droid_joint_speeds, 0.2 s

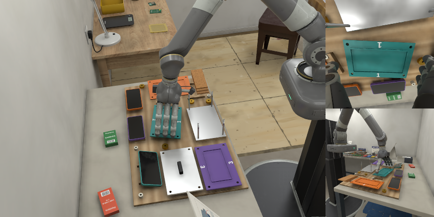R joints 17 40 21 107 -33 35 -77, 622 1 52, 12 2 -99, 6 100 3, 152, tips 0 -116 159, 30 115 162, 0 115 162, -30 115 162. Torso joints 811. Base. Camera 560 1025 966, 6 -76 -65, -100 -2 -7

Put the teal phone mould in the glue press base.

[-0.06, 0.13, -0.07, -0.03, -0.03, -0.12, 0.09, 0.00, 0.000, 0.000, 0.000, 0.000, 0.000, 0.000, 0.000, 0.000, 0.000, 0.000, 0.000, 0.000, 0.000, 0.000, 0.000, 0.00]
